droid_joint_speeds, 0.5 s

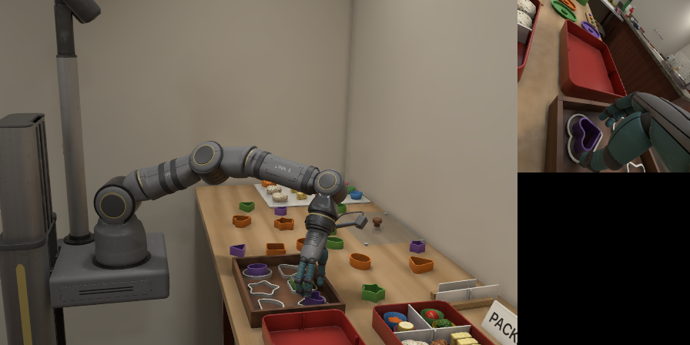R joints 13 61 -45 48 1 82 96, 460 -375 50, 2 -3 -100, -70 -71 1, 50, tips 12 8 105, 18 71 106, 3 70 105. Torso joints 478. Base. Camera 128 -1362 547, 21 95 -24, 98 -21 1

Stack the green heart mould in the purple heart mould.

[-0.51, -0.38, -0.02, 0.42, -0.18, -0.11, -0.14, 0.37, 0.000, 0.000, 0.000, 0.000, 0.000, 0.000, 0.000, 0.000, 0.000, 0.000, 0.000, 0.000, 0.000]
